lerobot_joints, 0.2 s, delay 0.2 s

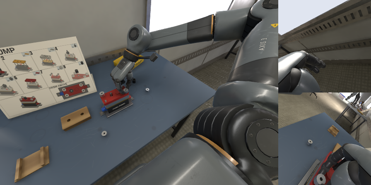R joints 115 88 -123 112 -33 58 98, 438 -158 937, -1 -2 -100, -13 99 -2, 5, tips 15 31 123, 25 62 125, 6 45 63, -14 42 56. L joints -35 59 64 134 61 -101 45, 313 567 1010, 0 1 -100, -70 -71 -1, 96, tips 17 13 122, 29 -106 123, 6 -107 125, -18 -107 121. Torso joints 532. Base. Camera 118 -40 1285, 57 -35 -74, -52 -85 0
{"right_j1.pos": 114.6, "right_j2.pos": 88.3, "right_j3.pos": -122.8, "right_j4.pos": 111.5, "right_j5.pos": -32.7, "right_j6.pos": 58.0, "right_j7.pos": 97.9, "right_grip.pos": 6, "right_thumb_x.pos": 14.6, "right_thumb_y.pos": 31.5, "right_thumb_z.pos": 123.2, "right_index_x.pos": 24.8, "right_index_y.pos": 61.7, "right_index_z.pos": 124.8, "right_middle_x.pos": 5.6, "right_middle_y.pos": 45.0, "right_middle_z.pos": 63.2, "right_ring_x.pos": -13.5, "right_ring_y.pos": 42.5, "right_ring_z.pos": 56.1, "left_j1.pos": -35.3, "left_j2.pos": 59.4, "left_j3.pos": 64.4, "left_j4.pos": 134.5, "left_j5.pos": 60.6, "left_j6.pos": -101.0, "left_j7.pos": 44.6, "left_grip.pos": 100, "left_thumb_x.pos": 16.9, "left_thumb_y.pos": 12.7, "left_thumb_z.pos": 122.0, "left_index_x.pos": 29.1, "left_index_y.pos": -106.0, "left_index_z.pos": 123.5, "left_middle_x.pos": 5.6, "left_middle_y.pos": -106.9, "left_middle_z.pos": 124.6, "left_ring_x.pos": -18.0, "left_ring_y.pos": -107.0, "left_ring_z.pos": 121.0, "t1.pos": 531.8, "forward.pos": 0.0, "left.pos": 0.0, "turn_left.pos": 0.0}

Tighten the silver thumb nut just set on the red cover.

{"right_j1.pos": 117.8, "right_j2.pos": 96.2, "right_j3.pos": -125.6, "right_j4.pos": 118.8, "right_j5.pos": -41.4, "right_j6.pos": 45.9, "right_j7.pos": 120.3, "right_grip.pos": 5, "right_thumb_x.pos": 15.1, "right_thumb_y.pos": 31.4, "right_thumb_z.pos": 123.5, "right_index_x.pos": 24.9, "right_index_y.pos": 62.4, "right_index_z.pos": 124.2, "right_middle_x.pos": 5.6, "right_middle_y.pos": 45.0, "right_middle_z.pos": 63.2, "right_ring_x.pos": -13.4, "right_ring_y.pos": 42.5, "right_ring_z.pos": 56.0, "left_j1.pos": -35.3, "left_j2.pos": 59.6, "left_j3.pos": 64.3, "left_j4.pos": 134.5, "left_j5.pos": 60.5, "left_j6.pos": -100.9, "left_j7.pos": 44.7, "left_grip.pos": 100, "left_thumb_x.pos": 16.9, "left_thumb_y.pos": 12.7, "left_thumb_z.pos": 122.0, "left_index_x.pos": 29.1, "left_index_y.pos": -106.0, "left_index_z.pos": 123.5, "left_middle_x.pos": 5.6, "left_middle_y.pos": -106.9, "left_middle_z.pos": 124.6, "left_ring_x.pos": -18.0, "left_ring_y.pos": -107.0, "left_ring_z.pos": 121.0, "t1.pos": 531.7, "forward.pos": -0.1, "left.pos": 0.0, "turn_left.pos": 0.0}
